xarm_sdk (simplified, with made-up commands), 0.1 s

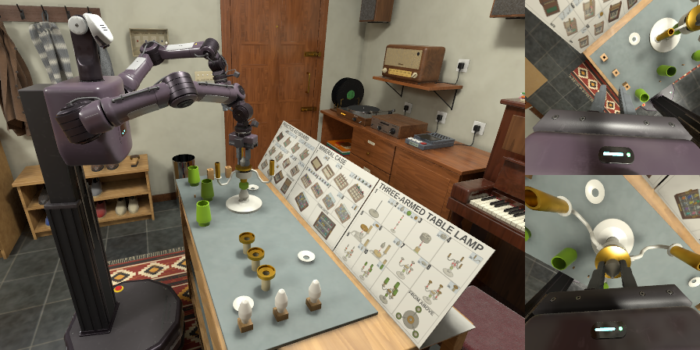R 574 28 215, 0 0 -100, 81 -59 0, 27. L 529 363 370, 17 -11 -98, -53 -85 0, 23. Base. Camera 450 -1202 714, 15 90 -41, 99 -16 1
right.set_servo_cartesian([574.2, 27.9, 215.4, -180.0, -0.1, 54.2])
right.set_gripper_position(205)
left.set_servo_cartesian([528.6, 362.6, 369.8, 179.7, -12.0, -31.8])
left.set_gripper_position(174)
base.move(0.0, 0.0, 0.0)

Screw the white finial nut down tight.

right.set_servo_cartesian([574.3, 27.4, 214.9, -180.0, 0.0, 42.9])
right.set_gripper_position(298)
left.set_servo_cartesian([528.7, 362.6, 369.7, 179.8, -12.0, -31.8])
